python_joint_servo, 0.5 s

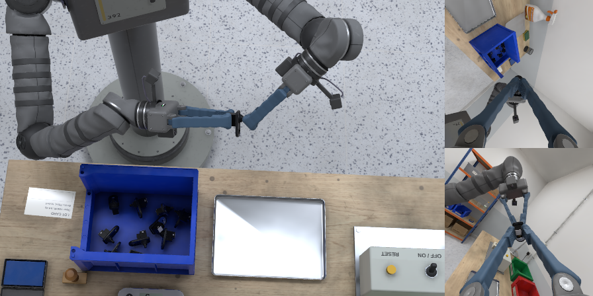R joints 59 16 -37 113 -134 43 -52, 555 106 450, 41 89 21, 51 -42 75, 14. L joints 85 31 -22 83 -129 128 46, 578 153 460, 25 -78 -58, 47 -42 78, 0. Camera 1068 -113 1782, -32 13 -94, 30 95 3
right.servo_j([1.036, 0.282, -0.641, 1.971, -2.342, 0.749, -0.905])
right.gripper.move(0.014)
left.servo_j([1.478, 0.533, -0.389, 1.448, -2.258, 2.230, 0.808])
left.gripper.move(0.000)

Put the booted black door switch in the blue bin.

right.servo_j([1.091, 0.469, -0.635, 2.146, -2.513, 1.114, -0.707])
right.gripper.move(0.000)
left.servo_j([1.569, 0.671, -0.463, 1.275, -2.177, 2.305, 0.596])
left.gripper.move(0.015)
